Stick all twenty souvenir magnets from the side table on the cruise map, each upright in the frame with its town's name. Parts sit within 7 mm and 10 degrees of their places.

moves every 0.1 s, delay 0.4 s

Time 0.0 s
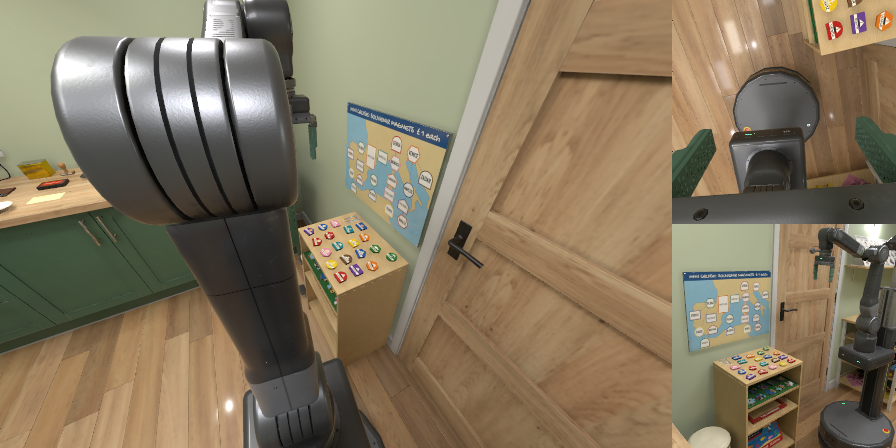C537 R472551378500600500595500532110e481512288 E481537

hold
B502501499
B506504496
B512509493
B518513489
R498500501 B524517485
B530521482
B535524479
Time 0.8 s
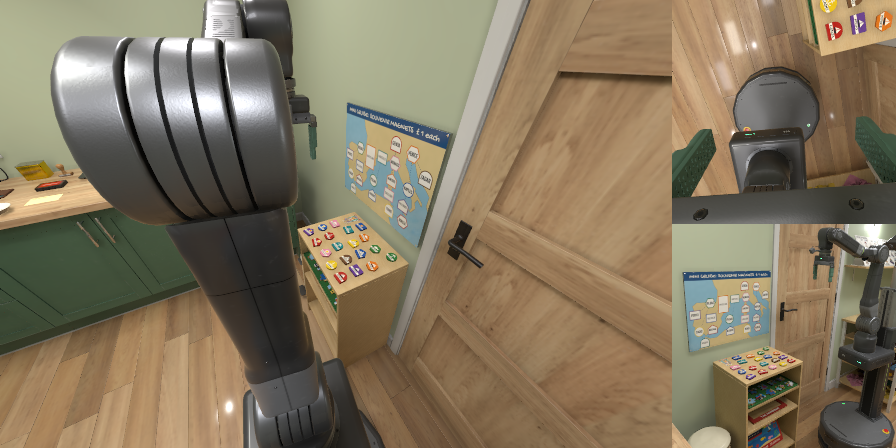C537 R472551378500600500595500532110e480512288 E481537

B540527476
B544530473
B548533470
B552535468
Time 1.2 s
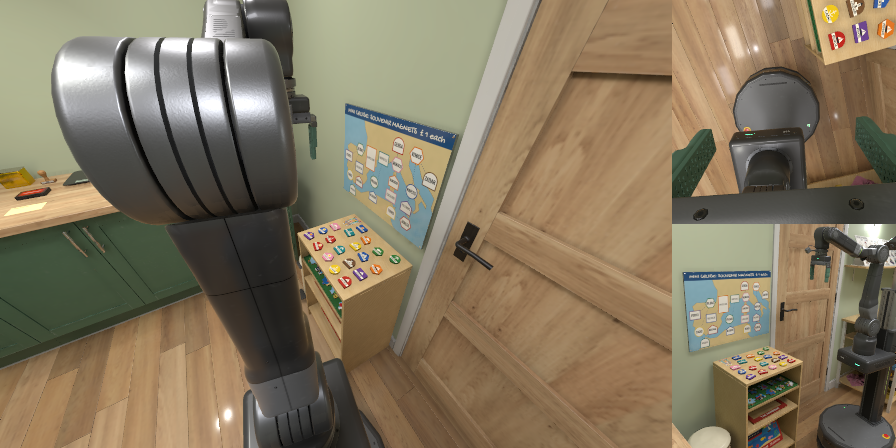C537 R472551378500600500595500532110e482512286 E481537

R499500500 B555537467
B558539465
B559540464
B560540463
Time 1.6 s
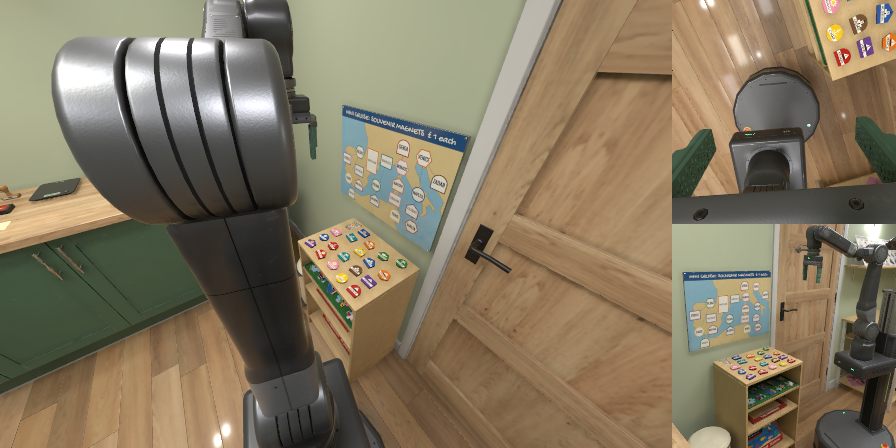C537 R472551378500600500595500532110e480512288 E481537

B561540463
B561540463
B560540464
B558539465
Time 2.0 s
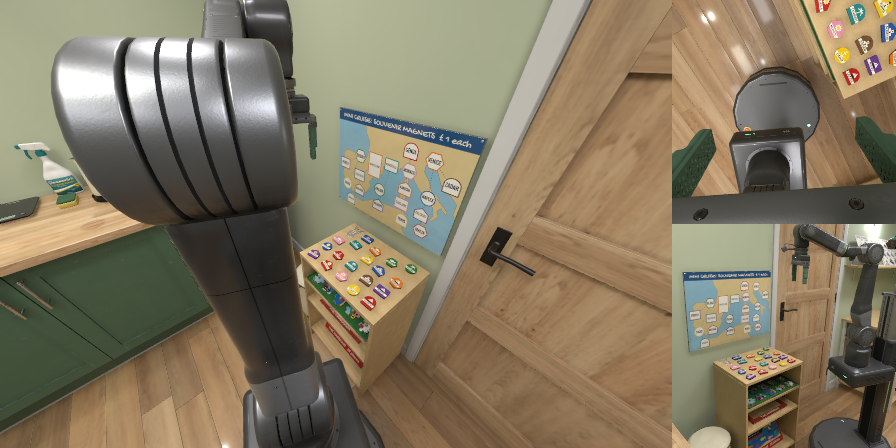C537 R472551378500600500595500532110e484512286 E481537

B556538466
B553536468
B550534470
B546531472
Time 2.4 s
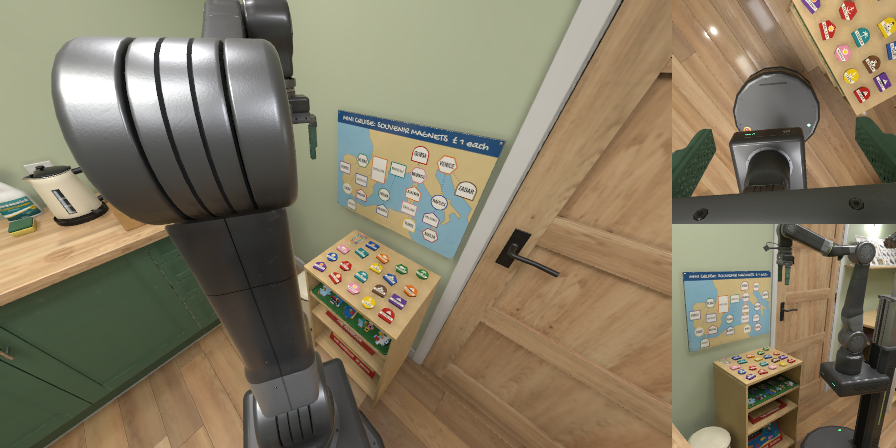C537 R472551378500600500595500532110e483512286 E481537

B541529474
B537526477
B532522481
B526518484
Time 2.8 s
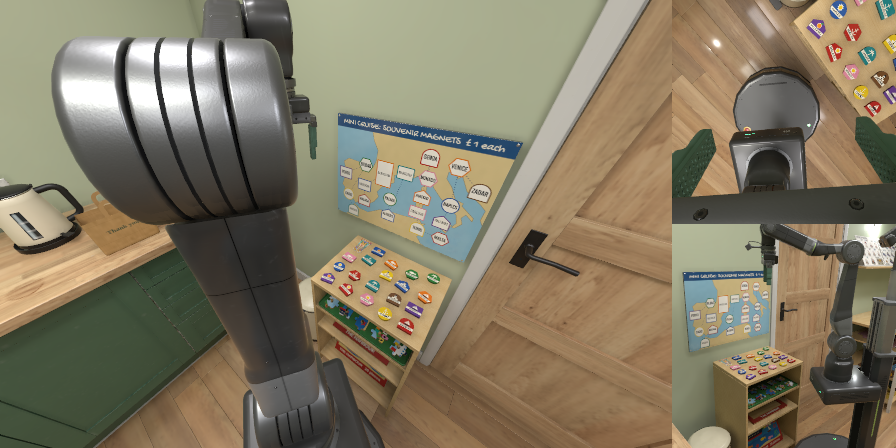C537 R472551378500600500595500532110e483512286 E481537

B520514487
B515510491
B509506495
hold
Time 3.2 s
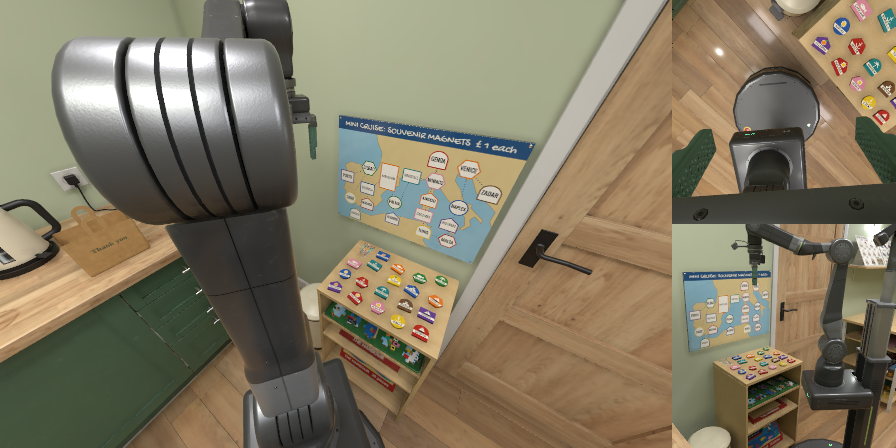C537 R472551377500600500595500532110e482512287 E481537

hold
hold
E488502
E463505
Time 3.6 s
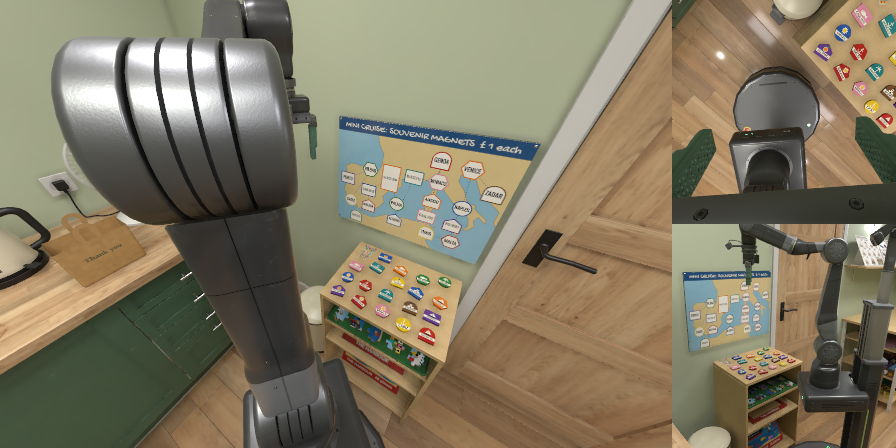C537 R472551377500600500595500532110e481512287 E481537

E436508
E421510
E428509
hold
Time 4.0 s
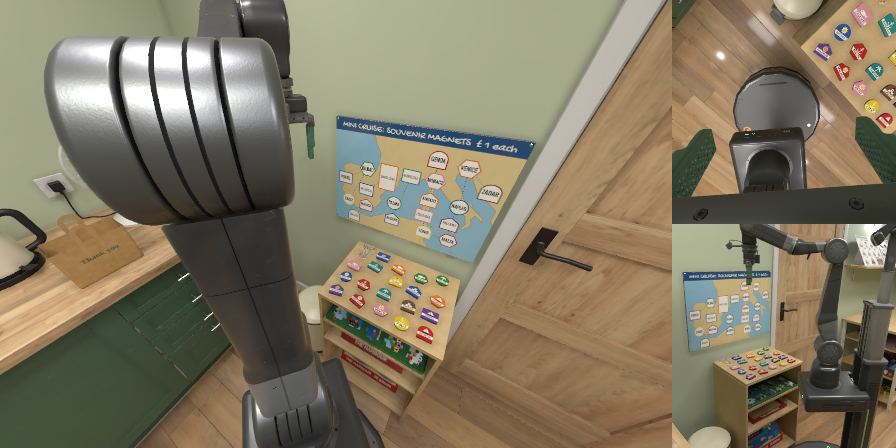C538 R460551375500600500592500540110e476512286 E477538

hold
hold
hold
hold
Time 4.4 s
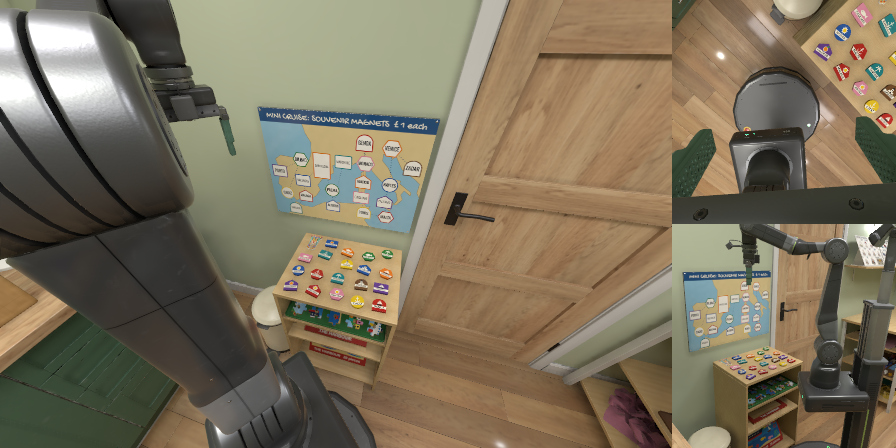C540 R422550359500600500577500563110e461511277 E461540

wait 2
R503513502499498499460
R506528506498496499460
R509541509497495499460
R510547509497493499460
